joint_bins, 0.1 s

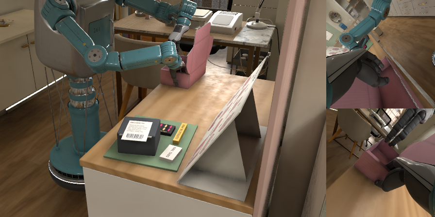R joints 63 20 -40 65 81 -78 -61, 586 -100 843, 2 12 -99, 9 99 12, 4, tips 17 41 122, 22 59 124, 5 60 124. L joints 78 13 -56 76 84 -81 -39, 533 -8 934, 0 0 -100, 5 100 0, 31, tips 15 -23 124, 21 -70 125, 4 -68 125. Torso joints 249. Base. Camera 1072 -1476 1486, -33 82 -47, 93 38 1

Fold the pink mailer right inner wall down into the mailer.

132 125 128 118 130 124 119 0 128 128 128 128 128 128 128 128 128 130 114 125 115 123 133 129 63 128 127 128 128 129 128 128 129 128 128 128 128 128
